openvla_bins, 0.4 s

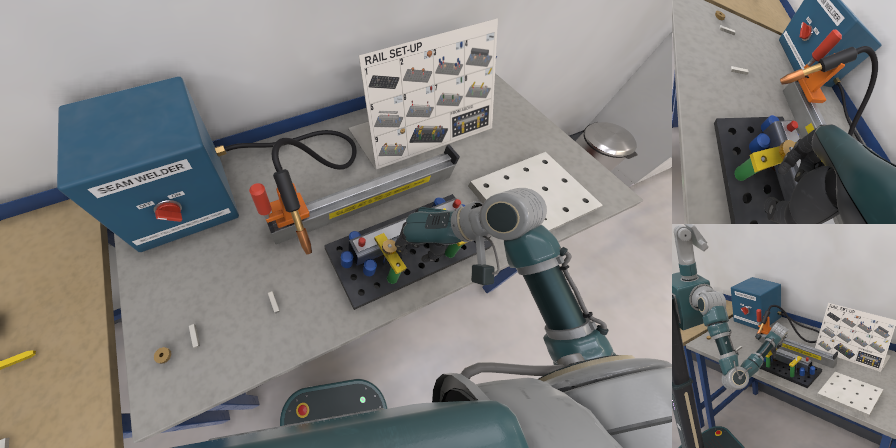R 162 61 639, 1 50 86, -93 -31 19, 18, tips 15 22 125, 16 66 125, 7 43 74, -10 40 66, -21 39 59. Base. Head -9 59. Camera 702, 0 -51 -86

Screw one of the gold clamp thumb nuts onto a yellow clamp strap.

106 130 127 128 128 128 53 128 128 128 128 130 128 128 128 128 128 128 128 128 128 128 128 128 128 128 128
